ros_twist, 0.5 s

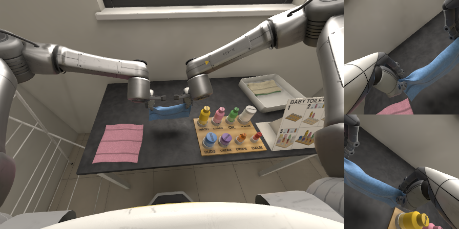R 578 -116 182, -3 -1 -100, 100 0 -3, 3, tips 18 44 132, 25 63 135, 7 64 135, -11 59 131. L 577 73 181, -4 1 -100, -100 0 4, 5, tips 18 -45 132, 24 -65 135, 7 -66 135, -11 -61 131. Base. Head -4 52. Camera 132 -5 692, 61 -4 -79, -7 -100 0

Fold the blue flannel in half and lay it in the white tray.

right_twist: {linear: {x: 0.104, y: -0.031, z: 0.032}, angular: {x: 0.00, y: 0.06, z: 0.06}}
right_gripper: {position: 0.000}
right_thumb: {thumb_x: 0.000, thumb_y: 0.000, thumb_z: 0.000}
right_index: {index_x: 0.000, index_y: 0.000, index_z: 0.000}
right_middle: {middle_x: 0.000, middle_y: 0.000, middle_z: 0.000}
right_ring: {ring_x: 0.000, ring_y: 0.000, ring_z: 0.000}
left_twist: {linear: {x: 0.094, y: -0.032, z: 0.032}, angular: {x: -0.01, y: 0.06, z: 0.05}}
left_gripper: {position: 0.000}
left_thumb: {thumb_x: 0.000, thumb_y: 0.000, thumb_z: 0.000}
left_index: {index_x: 0.000, index_y: 0.000, index_z: 0.000}
left_middle: {middle_x: 0.000, middle_y: 0.000, middle_z: 0.000}
left_ring: {ring_x: 0.000, ring_y: 0.000, ring_z: 0.000}
cmd_vel: {linear: {x: 0.000, y: 0.000}, angular: {z: 0.000}}
head: {pan: 0.00, tilt: 0.00}
